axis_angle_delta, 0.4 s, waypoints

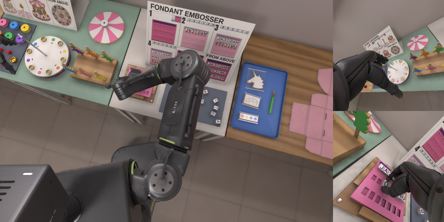R 484 -135 35, 0 0 -100, 90 -44 0, 8, tips 14 25 104, 14 53 105, 5 38 52, -8 35 47, -18 35 43. L 510 205 350, 0 0 -100, -100 0 0, 81, tips 13 10 103, 18 -89 104, 3 -90 105, -11 -90 102, -24 -88 86. Base. Camera 140 -239 909, 20 -2 -98, -17 -99 -1

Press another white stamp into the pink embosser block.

right position: 0.0 0.0 0.3; rotation: -0.09 0.99 -0.15 0.1; gripper: 1.0; thumb: 0.0 -0.2 0.0; index: 0.0 0.2 0.0; middle: 0.0 0.0 0.0; ring: 0.0 -0.1 0.0; little: 0.0 0.0 0.0
left position: 0.0 0.0 0.0; rotation: 0.75 0.66 -0.05 0.1
base: 0.0 0.0 0.0
